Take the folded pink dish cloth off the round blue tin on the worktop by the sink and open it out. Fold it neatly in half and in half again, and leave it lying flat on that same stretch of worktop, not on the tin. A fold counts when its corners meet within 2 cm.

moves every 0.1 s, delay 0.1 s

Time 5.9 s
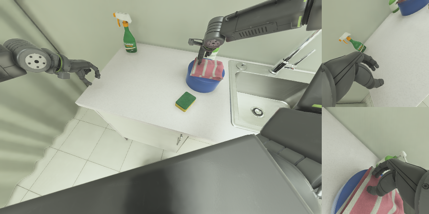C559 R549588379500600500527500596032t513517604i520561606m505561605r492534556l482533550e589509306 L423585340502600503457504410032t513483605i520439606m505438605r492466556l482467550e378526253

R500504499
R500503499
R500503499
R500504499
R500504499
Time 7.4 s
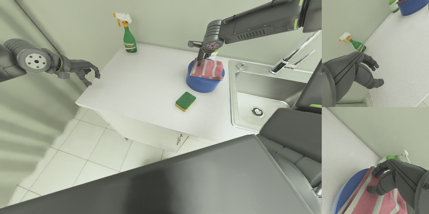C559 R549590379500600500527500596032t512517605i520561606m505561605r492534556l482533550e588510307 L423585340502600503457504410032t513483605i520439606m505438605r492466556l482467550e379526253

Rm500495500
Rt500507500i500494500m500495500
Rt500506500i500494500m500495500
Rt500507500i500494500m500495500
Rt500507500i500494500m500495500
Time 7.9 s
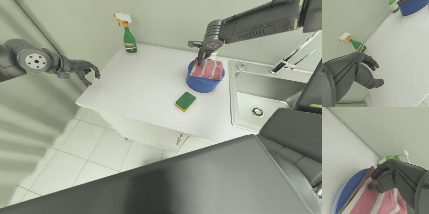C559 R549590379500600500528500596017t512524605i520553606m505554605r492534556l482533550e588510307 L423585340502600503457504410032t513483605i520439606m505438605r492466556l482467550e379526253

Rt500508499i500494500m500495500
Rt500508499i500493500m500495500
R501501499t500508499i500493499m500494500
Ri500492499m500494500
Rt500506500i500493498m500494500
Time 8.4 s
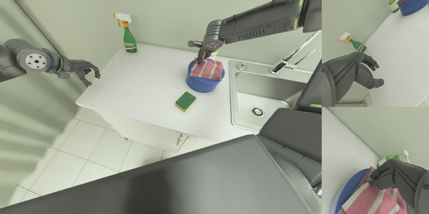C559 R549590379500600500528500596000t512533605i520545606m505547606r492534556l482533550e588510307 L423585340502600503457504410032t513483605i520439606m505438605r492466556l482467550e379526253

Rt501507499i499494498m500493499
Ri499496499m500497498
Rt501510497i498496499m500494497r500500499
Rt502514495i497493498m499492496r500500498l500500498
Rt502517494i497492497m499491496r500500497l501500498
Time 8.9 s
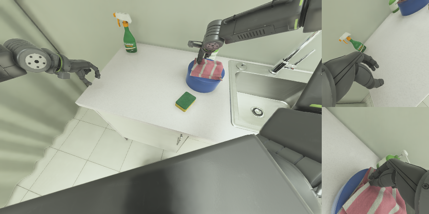C559 R549590379500600500527500596000t512534606i521543606m506546606r492534555l482533550e589510307 L423585340502600503457504410032t513483605i520439606m505438605r492466556l482467550e379526253

Ri497492497
Rm499491496r500500498l501500498
Rr500500498
Rr500500498l500500498
Rr500500498l500500498
R500499498r500500498
R500489498r500500498l500500498
R500477498r500501498l500501498
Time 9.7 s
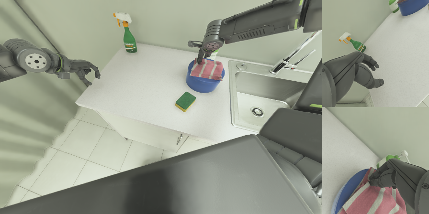C559 R549590379500600500527500596000t512534606i521542606m506545607r492533550l482533545e589510307 L423585340502600503457504410032t513483605i520439606m505438605r492466556l482467550e379526253

R501467499
R500465499
R500474499r500501499l500501499
hold
hold
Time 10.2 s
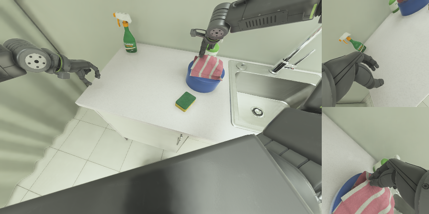C559 R549579379500600500528500596000t512534606i521542606m506544606r492534548l482534543e590506303 L423585340502600503457504410032t513483605i520439606m505438605r492466556l482467550e378526253

Rr499501499
hold
R499497498500499500500
R495487494501497500500
R489475489501494500500
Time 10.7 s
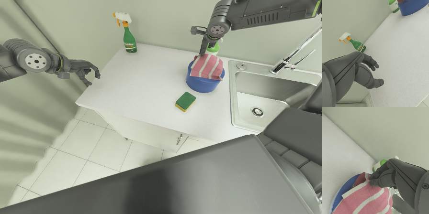C559 R549578379500600500527500596000t512534606i521542606m506544606r491536547l482535543e590505303 L423585340502600503457504410032t513483605i520439606m505438605r492466556l482467550e378526253

R482461483501491500500
R478451479501489499500
R475446477502487499500
R475445477502487499500
R476449479501488500500
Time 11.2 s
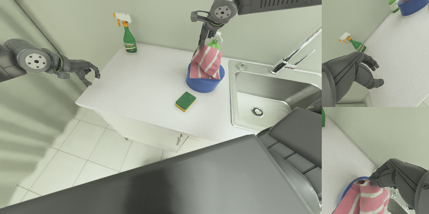C559 R542562373501600502515498599000t512534606i521542606m506544606r491536547l482535543e591500296 L423585340502600503457504410032t513483605i520439606m505438605r492466556l482467550e378526253

R480456482500490500500
R487471488500493500500
R494485493
hold
hold
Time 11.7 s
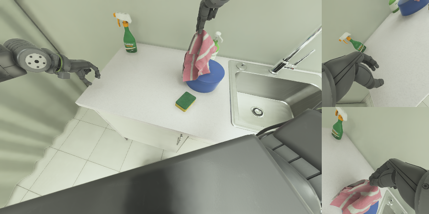C559 R535546366501600504501496600000t512534606i521542606m505544606r491536547l482535543e592495291 L423585340502600503457504410032t513483605i520439606m505438605r492466556l482467550e379526253

hold
hold
R500500499
hold
hold
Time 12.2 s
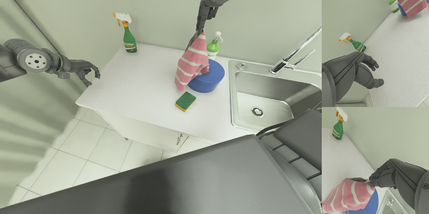C559 R534546366501600503501497600000t512534606i521542606m505544606r491536547l482535543e591495291 L423585340502600503457504410032t513483605i520439606m505438605r492466556l482467550e379526253

hold
hold
hold
hold
hold
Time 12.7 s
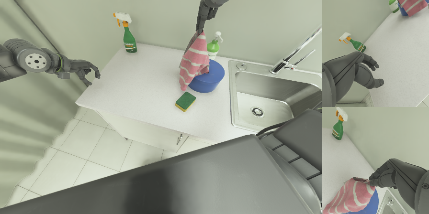C559 R534546366501600503501497600000t512534606i521542606m505544606r491536547l482535543e591495291 L423585340502600503457504410032t513483605i520439606m505438605r492466556l482467550e379526253

hold
hold
hold
hold
hold
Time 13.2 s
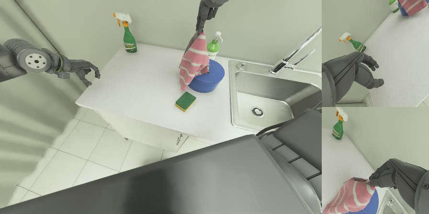C559 R534546366501600503501497600000t512534606i521542606m505544606r491536547l482535543e591495291 L423585340502600503457504410032t513483605i520439606m505438605r492466556l482467550e379526253

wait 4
R495489494502497501500
R490477489504494501500
R483463483506490501500
R479456479506488501500
R476452475507486501500
R476452472507485501500
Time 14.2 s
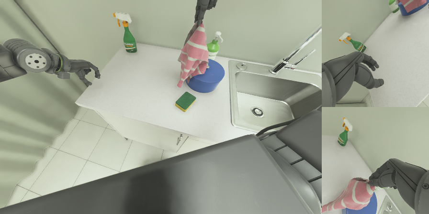C559 R530536362499600509492491599000t512534606i521542606m505544606r491536547l482535543e592493287 L423585340502600503457504410032t513483605i520439606m505438605r492466556l482467550e378526253

R478457465508484502500
R480465458508483503500
R483476450508483503500
R486485444508483503500
R488492440508483504500
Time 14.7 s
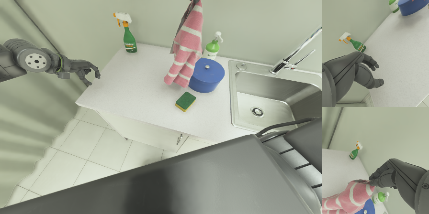C559 R520519347493598520469479593000t512534606i521542605m505544606r491536547l482535543e596492280 L423585340502600503457504410032t513483605i520439606m505438605r492466556l482467550e379526253

R489495440507482504500
R490497445507484504500
R492497453505486503500e517517492
R495499469503491502500
R498499484
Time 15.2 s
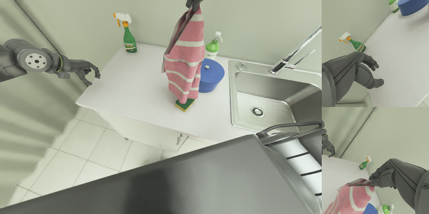C559 R515516324482594528450467580000t511534606i520542605m505544606r491536547l482535543e606498272 L423585340502600503457504410032t513483605i520439606m505438605r492466556l482467550e378526253

hold
R500500498
hold
hold
hold
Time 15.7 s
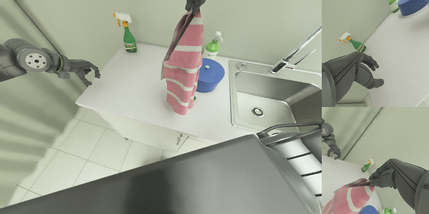C559 R514516320480594528447466577000t511534606i520542605m505544606r491536547l482535543e607500272 L423585340502600503457504410032t513483605i520439606m505438605r492466556l482467550e379526253

hold
hold
hold
hold
hold
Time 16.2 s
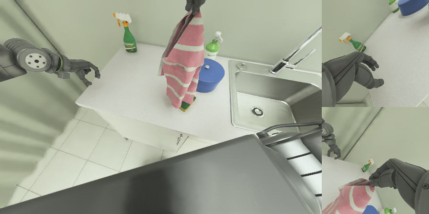C559 R514516320480594528447466578000t511534606i520542605m505544606r491536547l482535543e607500272 L423585340502600503457504410032t513483605i520439606m505438605r492466556l482467550e379526253

hold
hold
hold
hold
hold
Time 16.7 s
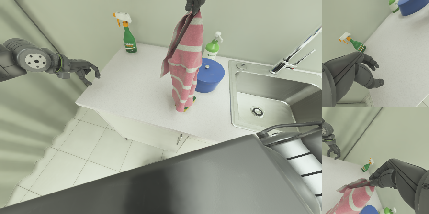C559 R514516320480594528447466578000t511534606i520542605m505544606r491536547l482535543e607500272 L423585340502600503457504410032t513483605i520439606m505438605r492466556l482467550e378526253

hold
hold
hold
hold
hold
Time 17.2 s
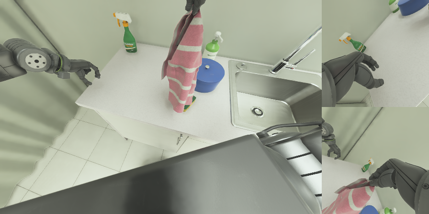C559 R514516320480594528447466578000t511534606i520542605m505544606r491536547l482535543e607500272 L423585340502600503457504410032t513483605i520439606m505438605r492466556l482467550e378526253

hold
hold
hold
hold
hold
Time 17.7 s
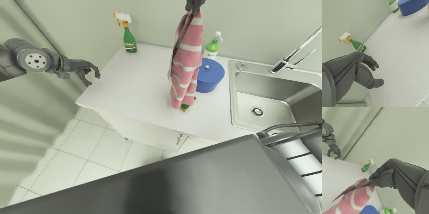C559 R514516320480594528447466578000t511534606i520542605m505544606r491536547l482535543e607500272 L423585340502600503457504410032t513483605i520439606m505438605r492466556l482467550e379526253

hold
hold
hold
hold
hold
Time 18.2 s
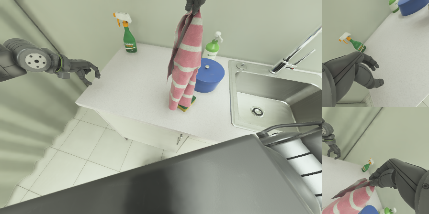C559 R514516320480594528447466578000t511534606i520542605m505544606r491536547l482535543e607500272 L423585340502600503457504410032t513483605i520439606m505438605r492466556l482467550e379526253

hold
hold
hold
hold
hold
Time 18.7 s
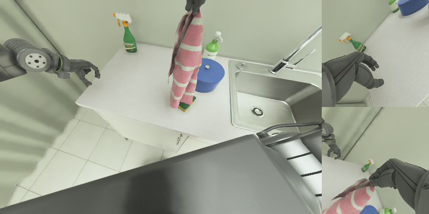C559 R514516320480594528447466578000t511534606i520542605m505544606r491536547l482535543e607500272 L423585340502600503457504410032t513483605i520439606m505438605r492466556l482467550e378526253

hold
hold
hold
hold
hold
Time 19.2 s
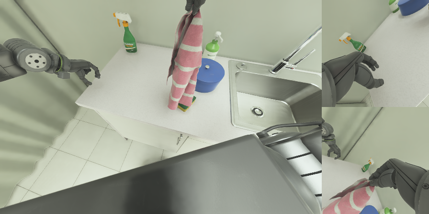C559 R514516320480594528447466578000t511534606i520542605m505544606r491536547l482535543e607500272 L423585340502600503457504410032t513483605i520439606m505438605r492466556l482467550e378526253

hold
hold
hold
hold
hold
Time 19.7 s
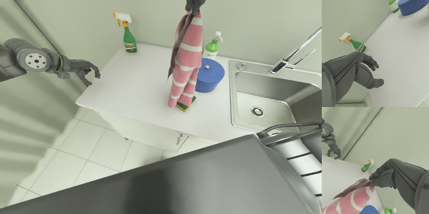C559 R514516320480594528447466578000t511534606i520542605m505544606r491536547l482535543e607500272 L423585340502600503457504410032t513483605i520439606m505438605r492466556l482467550e378526253

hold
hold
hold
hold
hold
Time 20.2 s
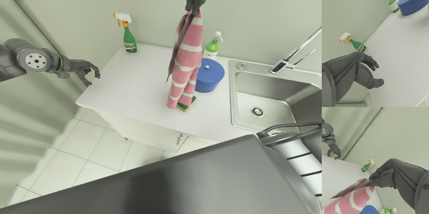C559 R514516320480594528447466578000t511534606i520542605m505544606r491536547l482535543e607500272 L423585340502600503457504410032t513483605i520439606m505438605r492466556l482467550e379526253

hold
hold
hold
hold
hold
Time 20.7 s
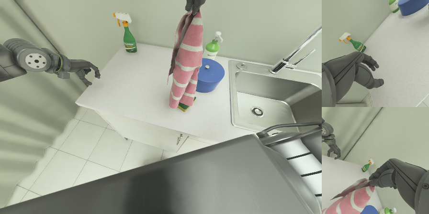C559 R514516320480594528447466578000t511534606i520542605m505544606r491536547l482535543e607500272 L423585340502600503457504410032t513483605i520439606m505438605r492466556l482467550e378526253

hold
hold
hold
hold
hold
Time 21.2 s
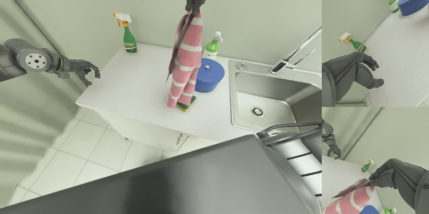C559 R514516320480594528447466578000t511534606i520542605m505544606r491536547l482535543e607500272 L423585340502600503457504410032t513483605i520439606m505438605r492466556l482467550e379526253

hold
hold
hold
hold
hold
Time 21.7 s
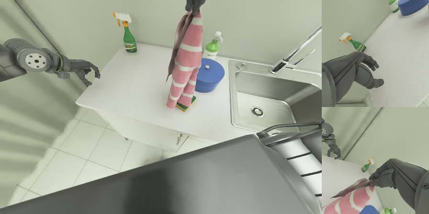C559 R514516320480594528447466578000t511534606i520542605m505544606r491536547l482535543e607500272 L423585340502600503457504410032t513483605i520439606m505438605r492466556l482467550e378526253

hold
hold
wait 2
Re498493490
Re495486479
Re493481469
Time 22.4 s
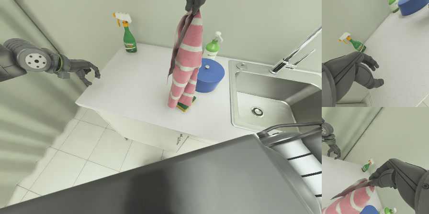C559 R514516320480594528447466578000t511534606i520542605m505544606r491536547l482535543e607500271 L423585340502600503457504410032t513483605i520439606m505438605r492466556l482467550e378526253

Re490479466
R507498500500502502500e494487468
R522495506499506508500e509507477
R537495510498510513500
R545497514497511517500
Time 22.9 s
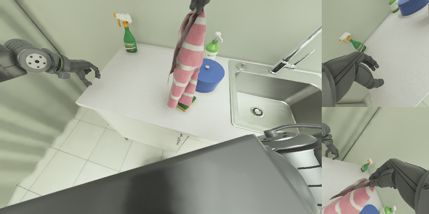C559 R518515322477593528451464580000t511534606i520542605m505544606r491536547l482535543e606494259 L423585340502600503457504410032t513483605i520439606m505438605r492466556l482467550e379526254

R545502514496511519500
R539507513495509520500
R530511512494506520500
R519515510493503520500
R506518509492499519500
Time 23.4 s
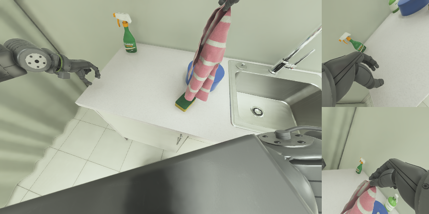C559 R533517328454585526473459587000t512534606i520542605m505544606r491536547l482535543e619517261 L423585340502600503457504410032t513483605i520439606m505438605r492466556l482467550e378526253

R491518507491495518500
R478516505491491516500e497541538
R467510501492488514500e484550561 Le500500500
R459503498493486512500e472555576
R450498494495485508500e456546584
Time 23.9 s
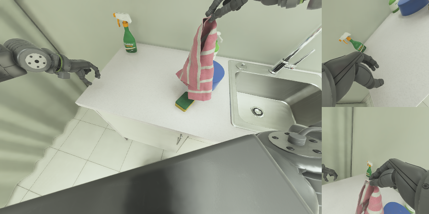C559 R526523330432573509474464590000t512534606i520542605m505544606r491536547l482535543e621540277 L423585340502600503457504410032t513483605i520439606m505438605r492466556l482467550e378526254

R443495489497483504500e448527577
R439494481499483500500e448507565
R439493475501483497500e453491552
R441495471502484493500e458475542
R443496469504485491500e459464533
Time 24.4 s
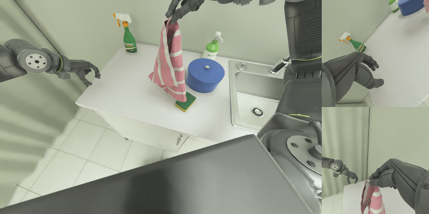C559 R502521323431571490454467582000t511534606i520542605m505544606r491536547l482535543e601551307 L423585340502600503457503410032t513483605i520439606m505438605r492466556l482467550e379526253

R445500466505487489500e457460529
R447503464507488487500e450461527
R450507463509489485500e446463524
R454510463511490484500e450457515
R459513466512493484500e457450505
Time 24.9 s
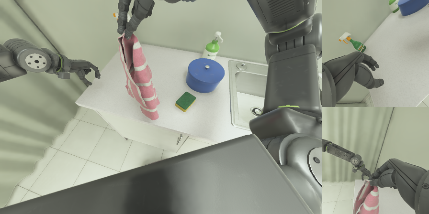C559 R480523308448584485433471569000t511534606i520542605m505544606r491536547l482535543e581535321 L423585340502600503457503410032t513483605i520439606m505438605r492466556l482467550e379526253

R465516469513495483500e462445496
R471519474513497483500e465448491
R476520478514498483500e465452488
R480521484515500484500e466456485
R484522487515501485500e468460482
